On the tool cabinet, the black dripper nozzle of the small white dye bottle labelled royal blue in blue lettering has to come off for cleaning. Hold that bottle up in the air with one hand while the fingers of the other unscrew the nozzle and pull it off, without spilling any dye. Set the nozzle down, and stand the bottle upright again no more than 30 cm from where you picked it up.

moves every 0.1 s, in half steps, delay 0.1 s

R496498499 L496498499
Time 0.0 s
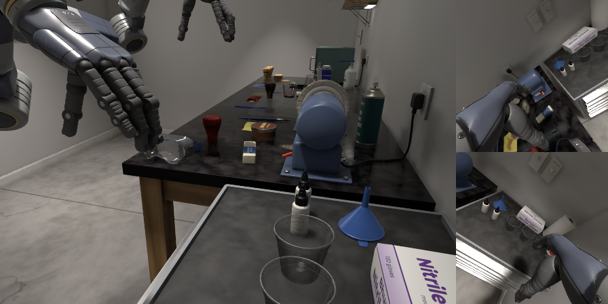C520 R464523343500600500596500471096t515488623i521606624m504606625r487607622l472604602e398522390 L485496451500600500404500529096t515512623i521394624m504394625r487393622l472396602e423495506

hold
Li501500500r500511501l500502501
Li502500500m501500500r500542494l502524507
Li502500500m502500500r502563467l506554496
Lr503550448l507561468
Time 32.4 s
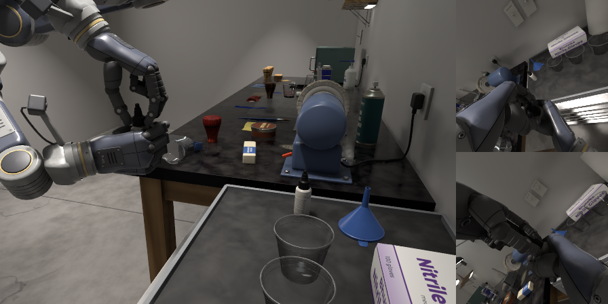C520 R469537396549492587586493450000t521555616i520540574m505536571r490532567l481527579e372510412 L461528382503600501400503495021t515472624i524434626m506437625r490457556l478458551e451468457

L496498501502558501500m500494500r500502506l501502505
L496498501502580501500m501495501r500501504l500501504e478518587
L498498501502590501500t500501500r500503504l501502504
L496498499502592501500r500502504l501501504e471534583
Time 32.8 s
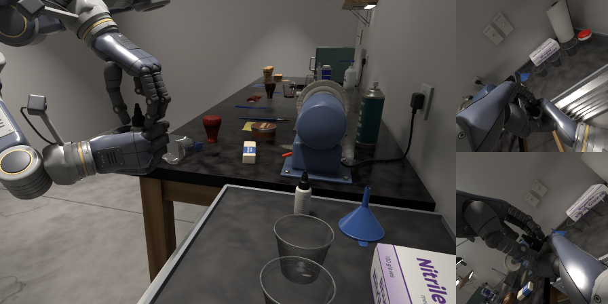C520 R469537396550492586586493450000t521555616i520540574m505536571r490532567l481527579e372510412 L461528382503600501406502535032t515477624i524429626m506431625r490459560l478460554e449470469

L497498497502588501500l501500504e473524563
L499498498502582501500
L499498498502578501500r500500502
L499498498502580501500l500500501
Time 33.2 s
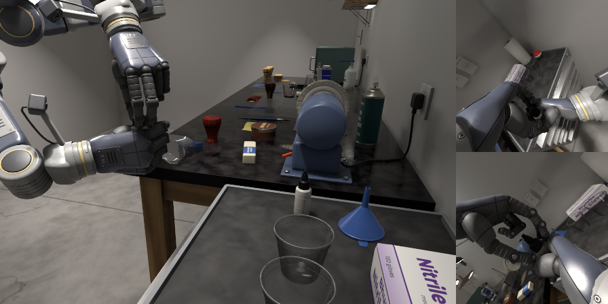C520 R469537396550492586586493450000t521555616i520540574m505536571r490532567l481527579e372510412 L461528382503600501455500589033t515477624i524429626m507430626r490461564l479461559e443479484

Re502500499 L498500499502582501500r500499501e511556491
L496500499502588501500
L496498499502592499500
L497498497502594499500e532524434
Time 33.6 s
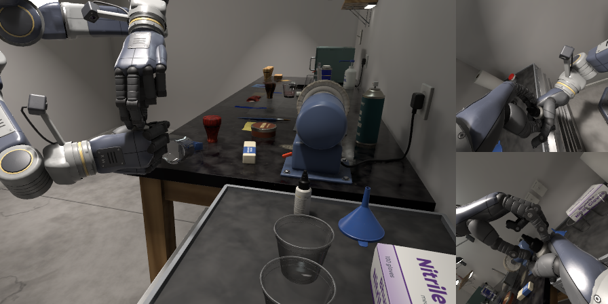C520 R469537396550492586586493450000t521555616i520540574m505536571r490532567l481527579e372510412 L461528382503600501517499598033t515477624i524429626m507430626r490460566l479461560e447491478

L497498497504592499500
L497498497502576499500
L496498499502556501500e515496448
L496500501502532501500
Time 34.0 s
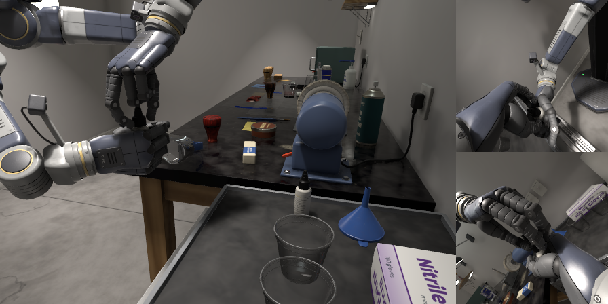C520 R469537396550492586586493450000t521555616i520540574m505536571r490532567l481527579e372510412 L461528382503600500568498573033t515477624i524429626m507430626r490460566l479461560e452493467

hold
hold
hold
hold
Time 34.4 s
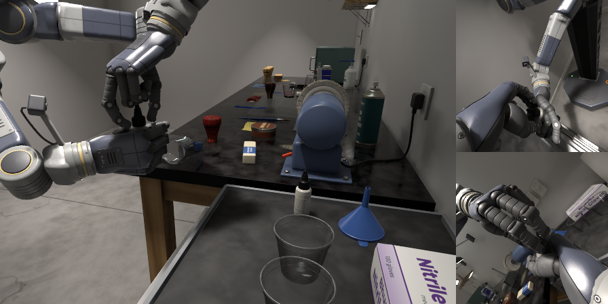C520 R469537396550492586586493450000t521555616i520540574m505536571r490532567l481527579e372509412 L461528382503600501578498563033t515477624i524429626m507430626r490460566l479461560e453492463

hold
L499498498
L499498498
hold
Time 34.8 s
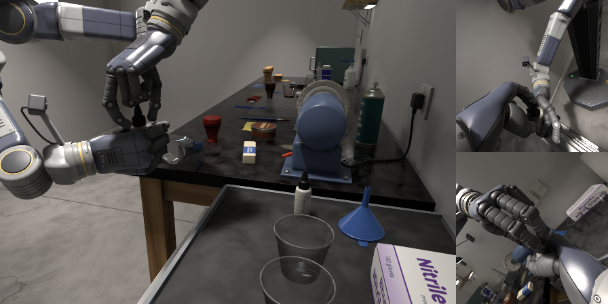C520 R469537396550492586586493450000t521555616i520540574m505536571r490532567l481527579e373509412 L461528382503600501577497563033t515477624i524429626m507430626r490460566l479461560e453492463

hold
L498500499t500495500i500506500m500506500
hold
L498502499i500507499m500506499
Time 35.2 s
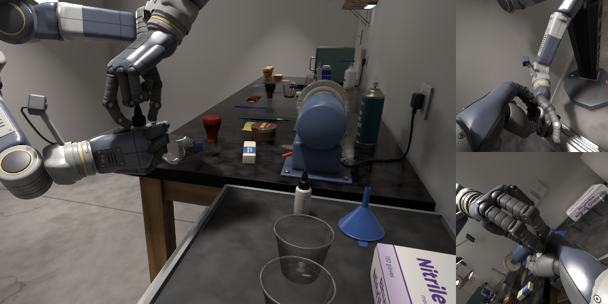C520 R469537396550492586586493450000t521555616i520540574m505536571r490532567l481527579e373509412 L462528382503600501577497563027t515475624i524432626m507433626r490460566l479461560e453492463

Lt500496500i500507499m500506499
Lt500496500i500506500m500506500
L498500499501496498500t500496500i500499500m499500500
L498500499501478498500t500497499i499501499m500501499
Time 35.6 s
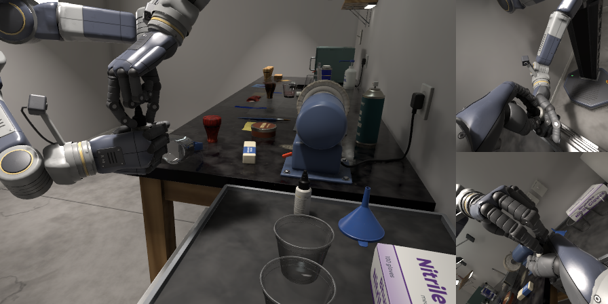C520 R469537396550492586586493450000t521555616i520540574m505536571r490532567l481527579e373509412 L462528382503600501577497563018t515471625i524438626m507438626r490460566l479461560e453492464

L498500499498454499500t501491497i498505498m500504497r500500498l500500498
L496498499496428499500t502486495i498510497m500508496r500500497l501500497e476502566
L496498501496406499500t502485495r500500497
L496498501496402499500m499508497r500500497l501499497e470470566
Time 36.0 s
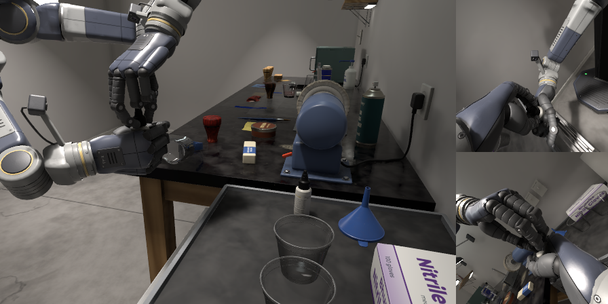C520 R469537396549492587586493450000t521555616i520540574m505536571r490532567l481527579e373509412 L462529382503600501552497585016t515469624i524437625m507438624r490460564l479461558e450493472

L496498499496406499500r500500497e471440554
L497496497496414499500r500500497l500500498
L497496497496420501500i498510497r500500497l500500498e484428512
L497500497498422501500
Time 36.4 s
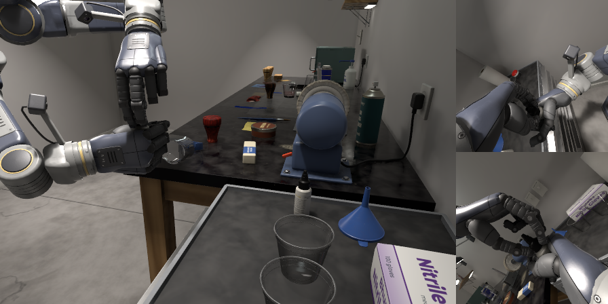C520 R469536396549492587586493450000t521555616i520540574m505536571r490532567l481527579e373509412 L462528383504600501476500597015t514469623i524437625m506439625r490460560l479460555e443478484

L497500497498422499500r500499497l500499498e511480478
L495498496498420499500e527522466
L497498497496414499500
L499498498496408499500i499509497r499499499l500499498
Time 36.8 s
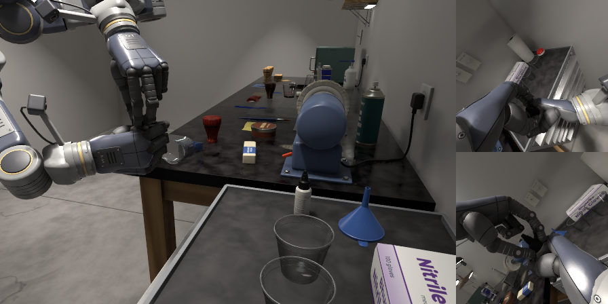C520 R469537396550492586586493450000t521555616i520540574m505536571r490532567l481527579e373509412 L461528382503600501431501573015t514469623i523438625m506439625r490459557l479459552e445476480

L497498497498408499500
L497498497498422499500e523480415
L497496497501444498500t503486496r500498499
L496498499502472499500
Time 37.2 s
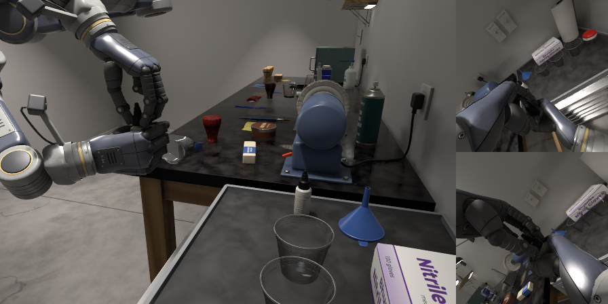C520 R469537396550492586586493450000t521555616i520540574m505536571r490532567l481527579e373509412 L461528382503600500401503516015t514469623i524438625m506439625r490458556l478458551e452472463

L496498499500492500500
hold
L498498499
Lt503490497i499506498m500505498
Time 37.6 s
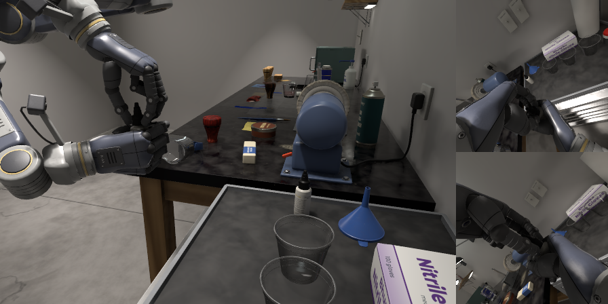C520 R469537396550492586586493450000t521555616i520540574m505536571r490532567l481527579e373509412 L461528382503600500400503504015t514469624i524438625m506439625r490457556l478458550e452471458

Lt501498500i500501500m500501500
Lt500501500i500499500m500499500
Lt500502500i500498500m500498500
L496498499500506500500t500503500i500496500m500497500
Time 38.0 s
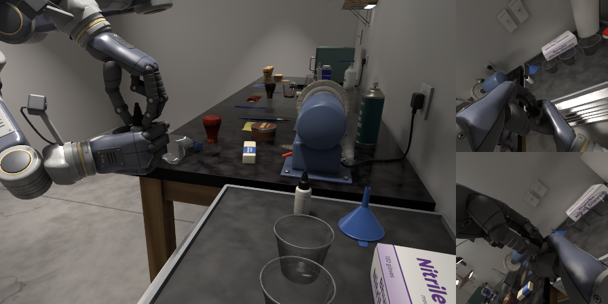C520 R469537396550492586586493450000t521555616i520540574m505536571r490532567l481527579e373509412 L461528382503600500400503504019t514471624i524437625m506438625r490457556l478458550e452471458

L496498499502526501500t500505500i500494500m500493500r500501501l500500501
L496500499502552501500t501504500m500493500r500502504l500501504
L496500499502576501500t501503500l501503504e477516583
L498498501504590501500r500501506l500501504e469514591
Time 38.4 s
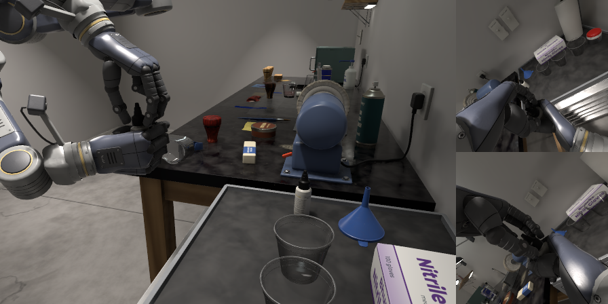C520 R469537396550492586586493450000t521555616i520540574m505536571r490532567l481527579e373509412 L461528382503600501403503524028t514475624i524431625m506431625r490458557l478459552e451473465

L498498501502590501500i499499500l500500502e466514580
L499498498500586500500r500500504l500500502
L499498498502582501500
L499498498502580501500r500500502l501500502
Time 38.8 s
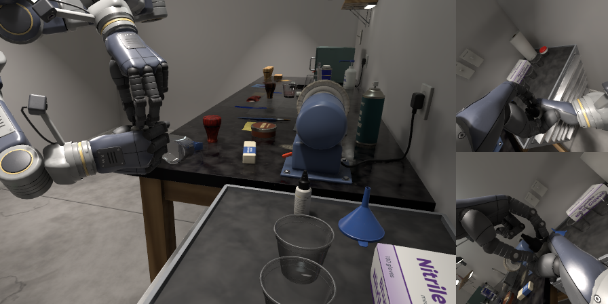C520 R469537396550492586586493450000t521555616i520540574m505536571r490532567l481527579e373509412 L461528382503600501445501584031t515476624i523430625m506429625r490459564l478460556e444479483

L499498498502582501500
L498498499502588499500r500500501l500500502e513576477
L496500499502594499500r500501501
L496502499504598501500
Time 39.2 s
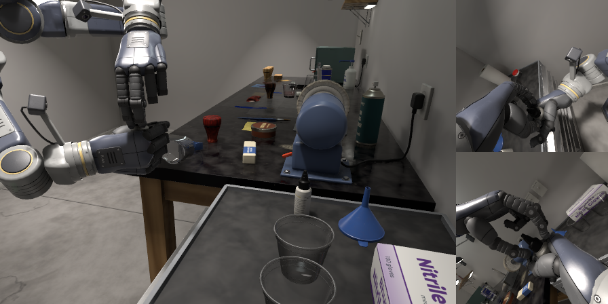C520 R469536396550492586586493450000t521555616i520540574m505536571r490532567l481527579e373508411 L461528382503600501507499600031t515476624i523430625m506429625r490459565l478460558e447493479

L497500497504602501500l501500501
L497496497502590499500
L497498497502568499500l501501501e522490442
L498498499502540499500
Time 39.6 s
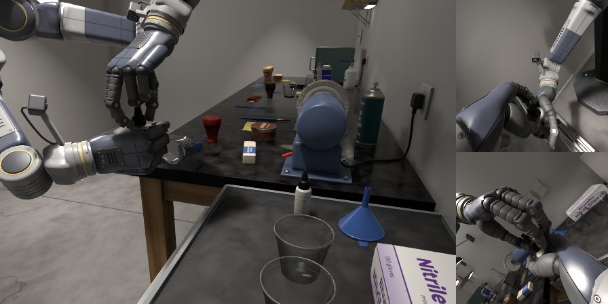C520 R469537396550492586586493450000t521555616i520540574m505536571r490532567l481527579e373508411 L461528382503600500565498576031t515476624i523430625m506429625r490460566l479460559e451496467

hold
L498498501500502500500
L496500499
Li500501500m501501500
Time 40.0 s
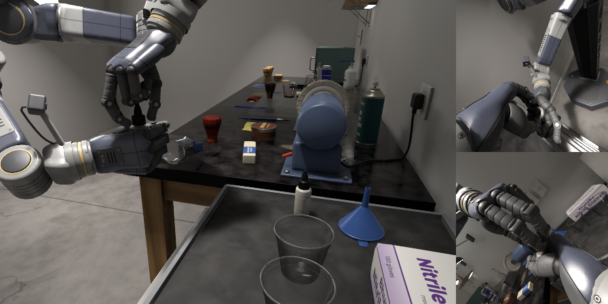C520 R469537396550492586586493450000t521555616i520540574m505536571r490532567l481527579e372509412 L461528382503600501578497563031t515476624i523430625m506429625r490460566l479461560e453494463

L499500498t500497500i500505500m501505500
L498502499501500498500
L498502501t500497500i500505500m500505500
L497500503t500497500i500505500m500505500
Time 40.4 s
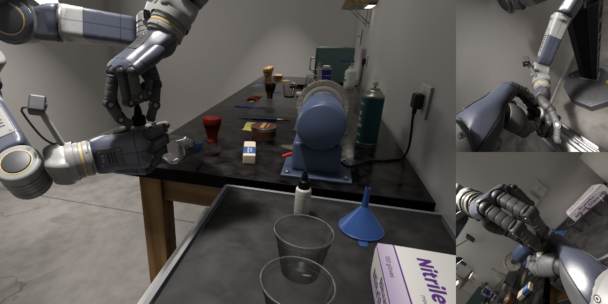C520 R469537396550492586586493450000t521555616i520540574m505536571r490532567l481527579e373509412 L461528382503600501578497563025t515474624i523434625m507434625r490460566l479461560e453494463

Li500505500m500505500
Lt500497501i500503500m500505500
L498500499500484500500t500497501i500499500m500499500
L498500499500462500500t501497499i500503499m499502499
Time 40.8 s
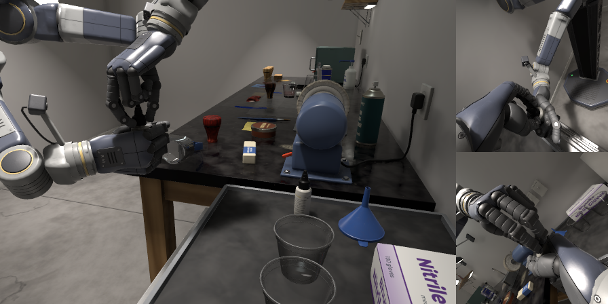C520 R469537396550492586586493450000t521555616i520540574m505536571r490532567l481527579e373509412 L461528382503600501577497564019t515472625i524438626m507438626r490460566l479461560e452495464

L498498499498434499500t501491497i499507498m499506497r500499498l500500498e481500557
L498498501496410499500t502486495i499510497m499510496r500500497
L496498501496400499500t502485495r500500497l501500497
L496498499496402499500t503485496i498510497m500509497r500500497e472470560
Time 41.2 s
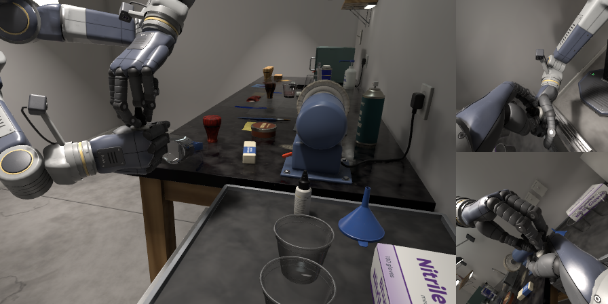C520 R469537396549492587586493450000t521555616i520540574m505536571r490532567l481527579e373509412 L462528383503600501531498595016t514469624i524438625m506439625r490460564l479461558e447494478

L497498497497406497500r500500497l501499497
L497498497499410498500r500500497
L496498499498414499500r500500497l500500498e499462504
L496498499496416499500r500500497l500500498
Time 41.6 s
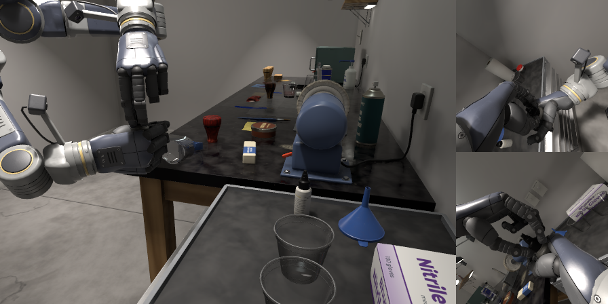C520 R469537396550492586586493450000t521555616i520540574m505536571r490532567l481527579e373509412 L461528383503600502462500593016t514469624i524438625m506439625r490460560l479460555e444484483

L496498499496416499500
L496498499498412499500r500499498l500499498
L497500497499404498500e534460414
L497498497499408498500
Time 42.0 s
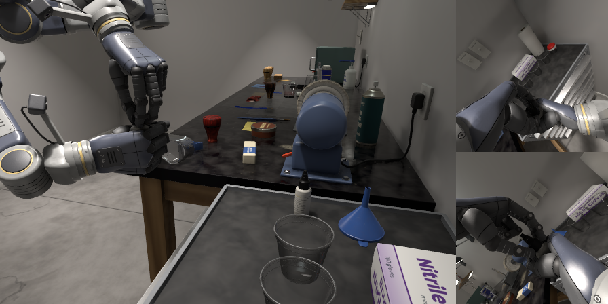C520 R469537396550492586586493450000t521555616i520540574m505536571r490532567l481527579e372509412 L461528383502600500418502558016t515469624i524438626m506439625r490460558l479460553e448479476

L497496497501426498500r499499499l500499499
L496498499501452498500
L496498501501478498500
Lr500498499l500499499e500492492
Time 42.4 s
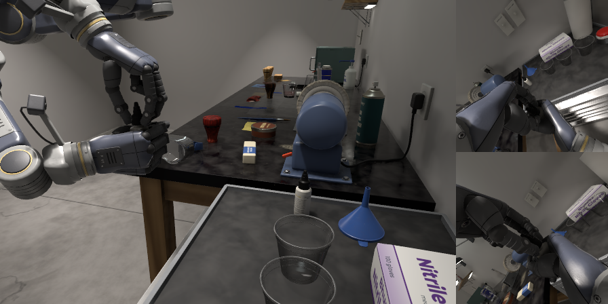C520 R469537396550492586586493449000t521555616i520540574m505536571r490533567l481527579e372509412 L461528382504600500400504505016t515469624i524438626m506439625r490459557l478459551e453475458

hold
hold
Lt501492498i499506498m500505498
Lt500499500i500501500m500501500r500501500
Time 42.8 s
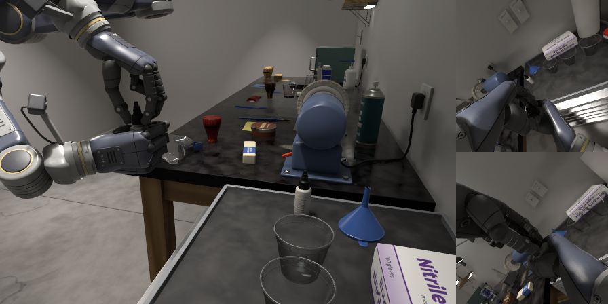C520 R469537396550492586586493450000t521555616i520540574m505536571r490533567l481527579e372509412 L461528382504600501400504504016t515469624i524438626m506439625r490457556l478458551e453474458

Lt500501500i500499500m500499500
L496498499500504500500t500503500i500497500m500497500
L496498499502522501500t500504500i500497500m500497500
L498498499502542501500t500506500i500493500m500492500r500501502l500501502
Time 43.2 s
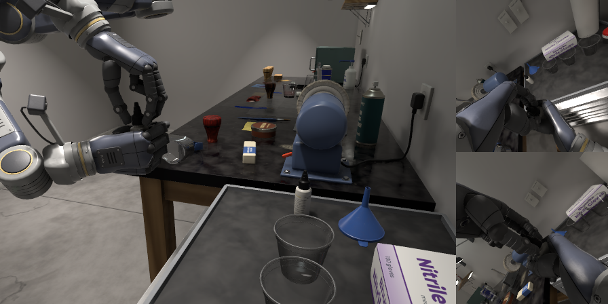C520 R469537396550492586586493449000t521555616i520540574m505536571r490533567l481527579e372509412 L461528382503600501400503507021t515472624i524435626m506436626r490458556l478458551e453474460

L498498499502568501500t500504500m500493499r500503503e480514575
L498500499502588501500m500496499r500501506l501502505
L496498499502592501500i500499499r500501504l501501503e468530586
L496496499502588501500r500500503l501502504e469518568
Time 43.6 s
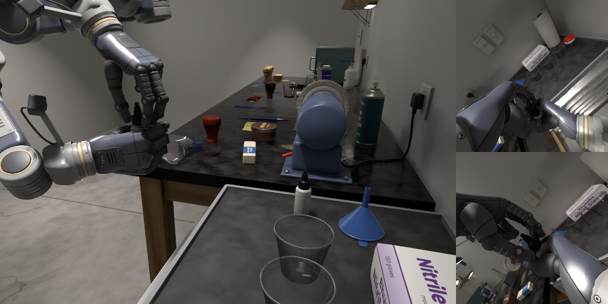C520 R469537396550492586586493450000t521555616i520540574m505536571r490533567l481527579e373509412 L461528382503600501419502559032t515476624i524429626m506429625r490460561l478460554e447479477

L499496498502586501500r500500502l501502503
L499498496502584501500r500500502
L499498496502584501500r500500502l500500502
L499498498502586501500r500500502
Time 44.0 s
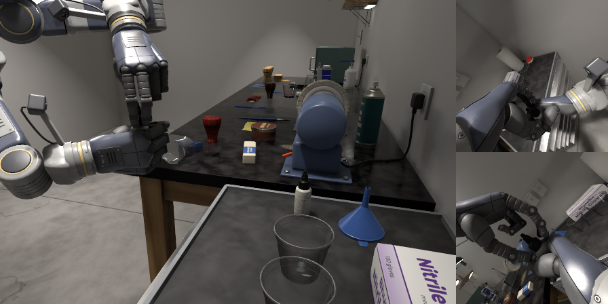C520 R469537396550492586586493450000t521555616i520540574m505536571r490533567l481527579e373509412 L461528382503600501471500596032t515477624i524429625m506430625r490460563l479462558e445487483

L498498499502590501500r500500502e519538464
L496498499504596501500l500499501
L497498497504598501500e532514428
L497498497502598501500
